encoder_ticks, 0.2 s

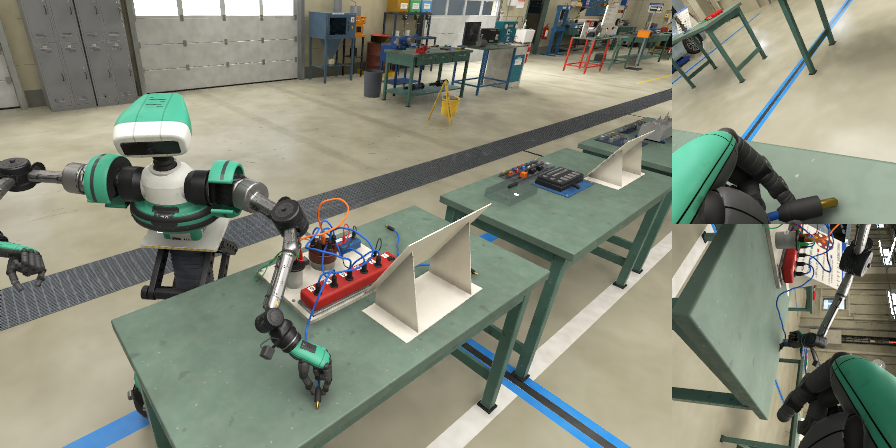R joints 46 95 -39 115 153 -52 -133, 466 -247 179, 66 40 -64, -42 90 12, 15, tips 15 26 124, 15 69 125, 6 43 74, -10 40 66, -21 39 59. L joints 105 54 -121 65 53 -69 119, 619 569 25, 21 16 -96, -4 -98 -17, 3, tips 14 -33 124, 16 -58 125, 7 -44 68, -10 -40 60, -21 -40 55. Torso joints 199. Base. Camera 1359 620 917, -88 -3 -48, -6 100 4
2570,3124,1600,3361,3788,1457,534,15,15,26,124,15,69,125,6,43,74,-10,40,66,-21,39,59,3245,2667,671,2787,2648,1263,3397,3,14,-33,124,16,-58,125,7,-44,68,-10,-40,60,-21,-40,55,199,0,0,2048

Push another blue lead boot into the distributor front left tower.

2570,3124,1600,3361,3788,1457,534,15,15,26,124,14,69,125,6,44,74,-10,40,65,-21,39,59,3245,2667,671,2788,2648,1263,3397,0,16,-40,122,17,-52,123,7,-44,65,-10,-40,59,-21,-40,53,199,0,0,2048
